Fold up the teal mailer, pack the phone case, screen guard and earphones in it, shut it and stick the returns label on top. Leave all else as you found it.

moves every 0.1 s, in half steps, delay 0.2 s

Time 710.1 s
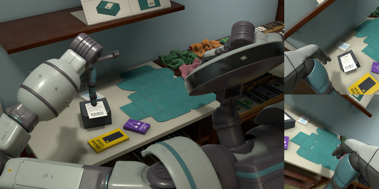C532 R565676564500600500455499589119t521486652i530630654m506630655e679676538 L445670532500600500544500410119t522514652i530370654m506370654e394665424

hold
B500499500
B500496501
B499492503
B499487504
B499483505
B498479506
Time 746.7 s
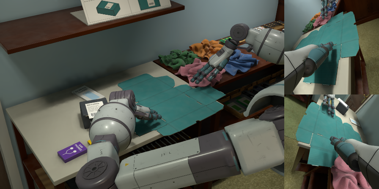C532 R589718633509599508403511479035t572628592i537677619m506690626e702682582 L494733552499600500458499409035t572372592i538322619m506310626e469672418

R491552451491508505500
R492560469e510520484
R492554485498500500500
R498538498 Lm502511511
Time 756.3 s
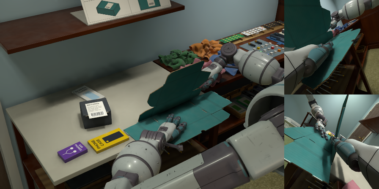C532 R565730626466591475426458448034t572628592i540676620m506689626e676700577 L527746547522592534481538409035t572372591i538324621m507308623e475684399

R567472545494518475500i498500501 Li499506506
R576478540497518476500i498501499e559464516 L505526493474498500500m497521520
R573490528498514484500i498502498 L511520490467494496500m497522520
R564504513501510492500i499502497 L519510489461488493500i500505505
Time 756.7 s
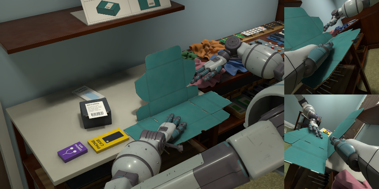C532 R578725635476594474415467459034t572628592i538675622m506689626e683693580 L527745547523592533482537409035t572372591i537324621m506308623e475684399

R555514501504508499500 L527502488454482490500m497524521
R551520491505506505500i500502497 L529496488452480486500m497525522
R548520483505504507500i500503496 L529494490449480485500m497526523
R543518474505502505500i500503496 L529490492449480485500i501500500
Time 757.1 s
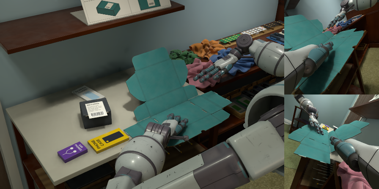C532 R591727635476594478412469464034t572628592i537675623m506689626e697694577 L532741545527594521495523403034t572372592i537327624m507308623e476685401

R538518465503502506500 L529490494451480483500i500497497
R534518457501504506500 L530490498451482483500i500495495m495527523
R532516453501504504500i501503496e566506465 L528488500451482483500i500495495m495527524
R532516451503502504500e566500467 L529486502449482481500i500497497m495527524
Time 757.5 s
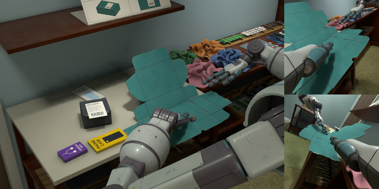C532 R598730629472594481412467465034t572628592i537675623m506689626e707696571 L537734544535593508510505401034t572372592i538327623m508308623e475686406

R529514450501502504500 L527488504449480479500m495528524e495494583
R529516450501504504500 L527488506451482479500m494528524
R530514451501504506500 L525488507451482479500
R531516449501502506500 L523488509450482477500m493527523
